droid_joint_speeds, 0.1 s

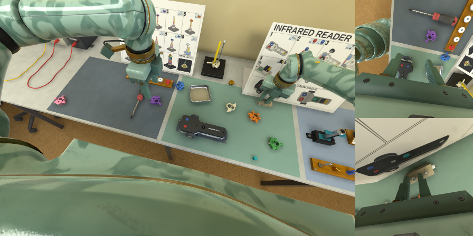R joints 81 31 -102 55 -112 79 -162, 581 -290 822, -1 0 -100, -26 -97 1, 20. L joints 90 47 -84 125 124 -114 25, 384 173 1007, 0 0 -100, 100 -1 0, 58. Torso joints 347. Base. Camera 124 16 1362, 43 11 -90, 25 -97 0

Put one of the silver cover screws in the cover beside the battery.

[0.00, -0.03, 0.00, -0.05, 0.02, 0.02, -0.04, 1.00, 0.00, 0.00, 0.00, 0.00, 0.00, 0.00, 0.00, 0.48, 0.000, 0.000, 0.000, 0.00]
